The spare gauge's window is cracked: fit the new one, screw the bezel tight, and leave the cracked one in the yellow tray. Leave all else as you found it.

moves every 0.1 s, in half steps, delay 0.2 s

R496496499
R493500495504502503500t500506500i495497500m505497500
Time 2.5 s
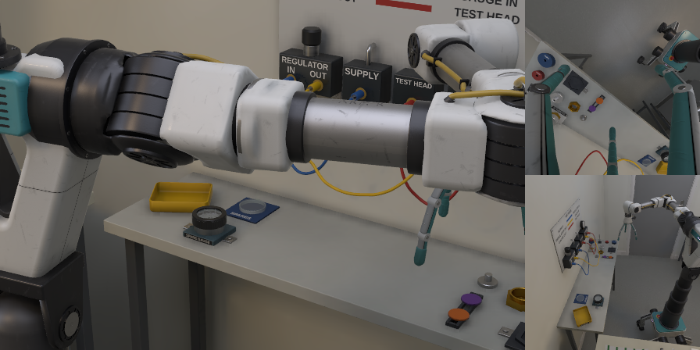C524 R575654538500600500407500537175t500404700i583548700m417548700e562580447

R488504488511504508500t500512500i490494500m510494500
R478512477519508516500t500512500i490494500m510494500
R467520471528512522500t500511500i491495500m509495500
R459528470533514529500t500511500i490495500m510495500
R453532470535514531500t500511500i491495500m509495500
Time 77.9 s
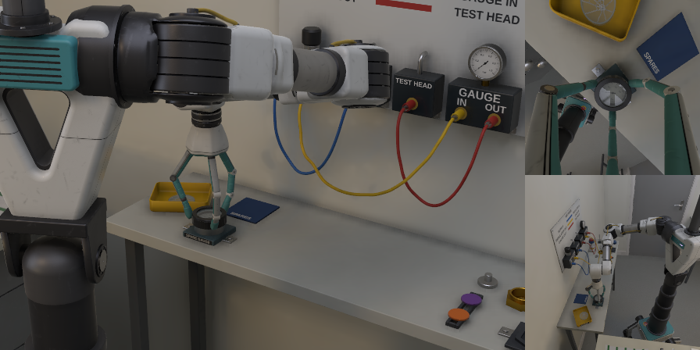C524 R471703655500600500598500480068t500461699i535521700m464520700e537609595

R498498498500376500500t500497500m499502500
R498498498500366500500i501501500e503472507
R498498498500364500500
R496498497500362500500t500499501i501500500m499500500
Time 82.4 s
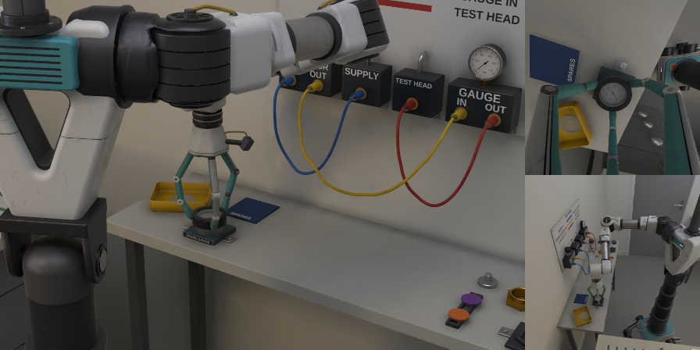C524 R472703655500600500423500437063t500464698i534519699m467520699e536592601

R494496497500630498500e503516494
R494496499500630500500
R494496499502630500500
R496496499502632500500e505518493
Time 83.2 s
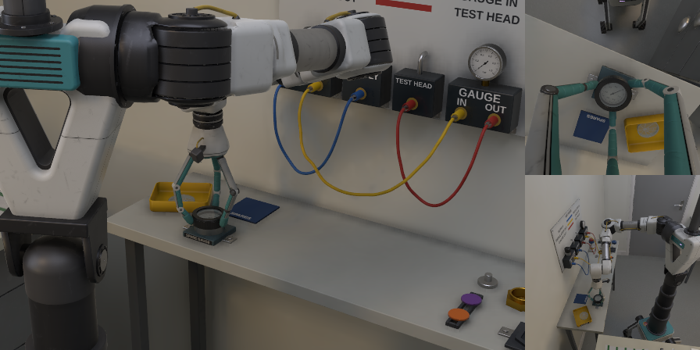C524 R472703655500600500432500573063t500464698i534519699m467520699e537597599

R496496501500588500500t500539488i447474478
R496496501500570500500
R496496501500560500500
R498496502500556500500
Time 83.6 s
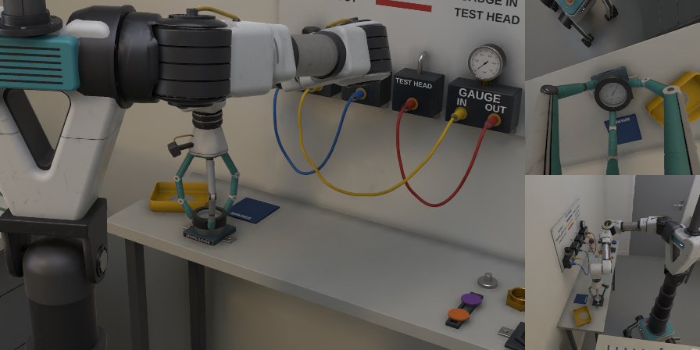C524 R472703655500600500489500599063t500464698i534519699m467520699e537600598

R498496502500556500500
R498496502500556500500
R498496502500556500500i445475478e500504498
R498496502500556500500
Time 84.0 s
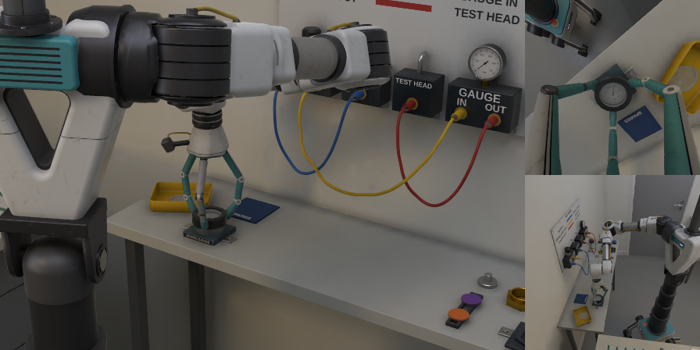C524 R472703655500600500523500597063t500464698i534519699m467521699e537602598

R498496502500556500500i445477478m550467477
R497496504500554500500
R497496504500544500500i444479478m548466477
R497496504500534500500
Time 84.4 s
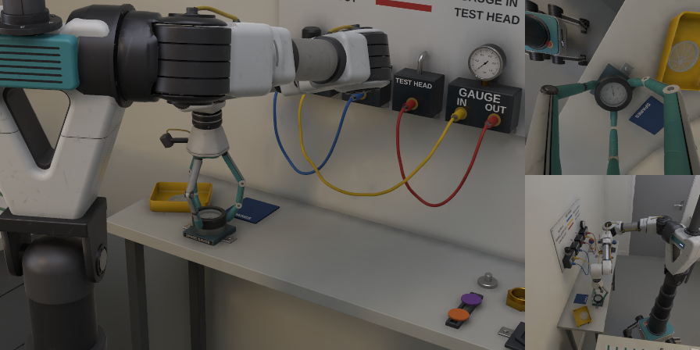C524 R472703655500600500551500586063t500464698i535518699m469522699e538603597

R497496504500526500500i442481478m546464478
R497496504500524500500
R497496504500524500500i441482478m546463478
R497496504500524500500
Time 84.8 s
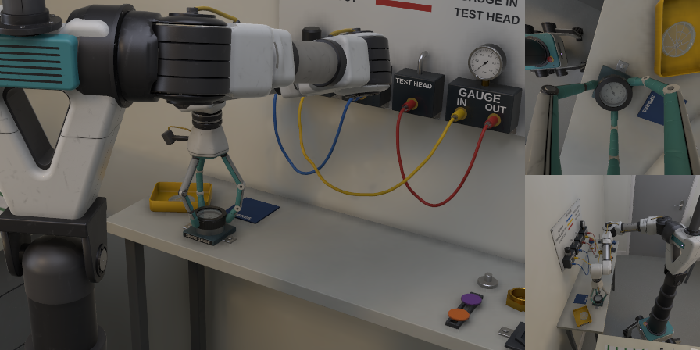C524 R472703655500600500567500574063t500464698i536517699m469523699e538604597

R498498500500498500500t500538488i441483477m546462477
hold
Ri440484477m546461477
hold
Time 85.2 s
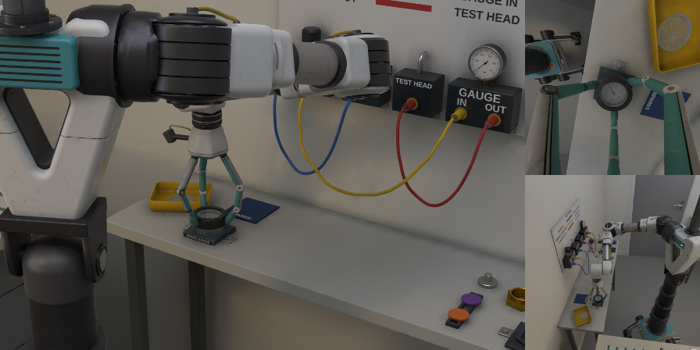C524 R472703655500600500573500569063t500464698i536517699m469522699e538605597

Rm547464477
Rt500529492i458481486m537473486
Rt500510498i484495497m513490497
Rt500499500i500501500m499500500
Rt500499500i500501500m499500500
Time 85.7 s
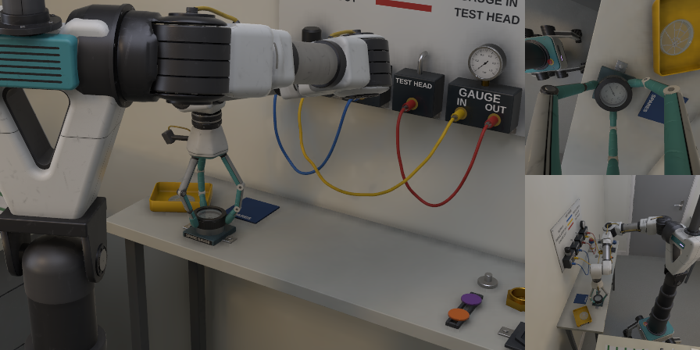C524 R471703655500600500569500573064t500464698i535519699m468521699e538605597

Rt500499500i500502500m498500500
Rt500499500i501502500m498500500
R498494498500500500500t500495500i504504500m495502500
R496476497t500487500i509506500m491504500
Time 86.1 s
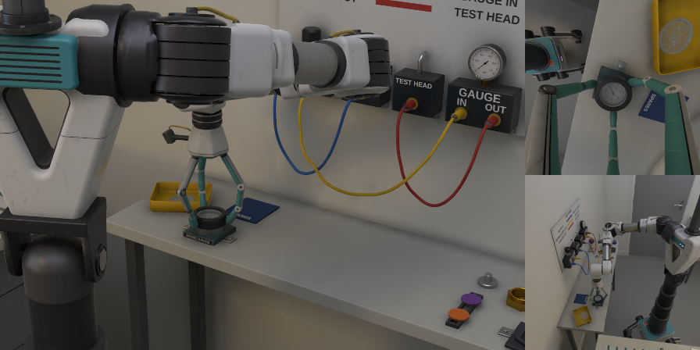C524 R472703655500600500570500572069t500461698i537520699m465522699e538605596

R496452497t500483501i512508500m487506500
R493422495t500484501i512507500m487507500
R490402488m491505500e515452499
R481394472t500497500e515448499
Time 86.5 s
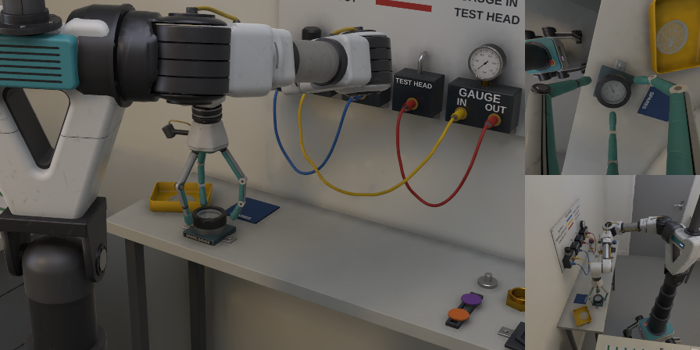C524 R471699655500600500570500572097t500444699i548528699m454527699e538604596

R470400457e513452498
R466418453
R470438457
R481462472
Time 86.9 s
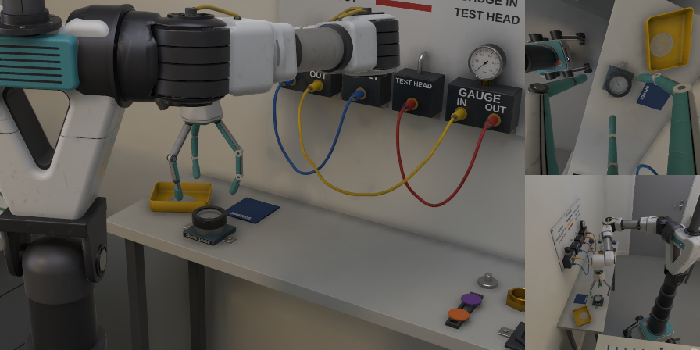C524 R468682650500600500570500572109t500439699i553531699m447531699e541596596

hold
hold
R496498497
hold
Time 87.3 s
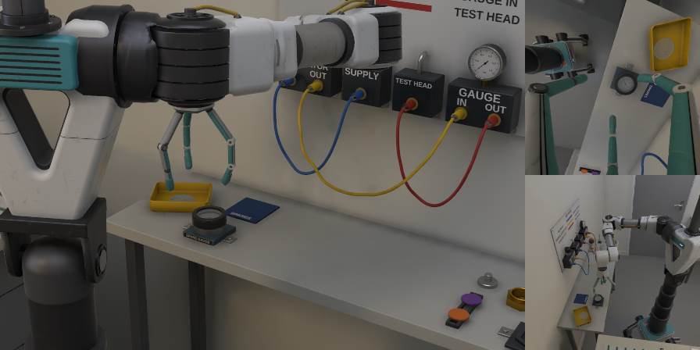C524 R466676646500600500570500572109t500439699i553531699m447531699e542592596

hold
hold
hold
hold
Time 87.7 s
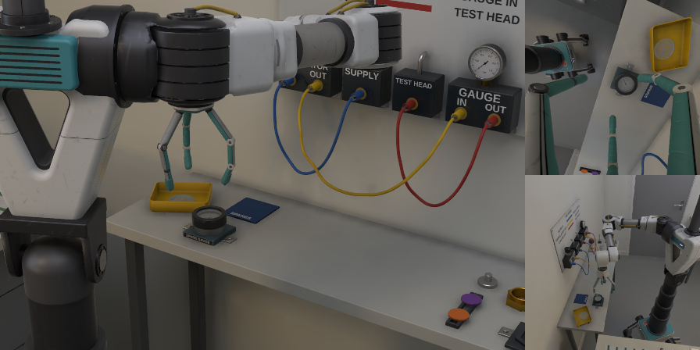C524 R465676646500600500570500572109t500439699i553531699m447531699e542592596

hold
hold
hold
hold
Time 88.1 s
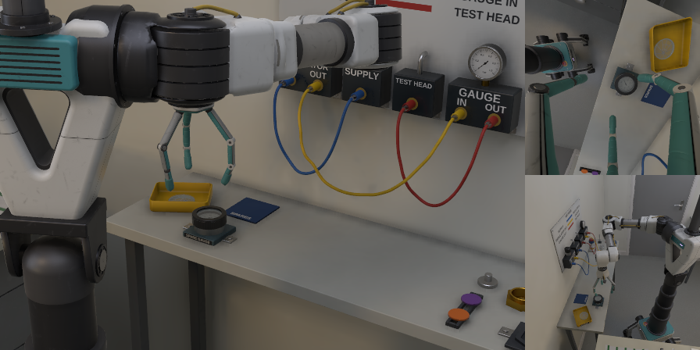C524 R465676646500600500570500572109t500439699i553531699m447531699e541592596

done
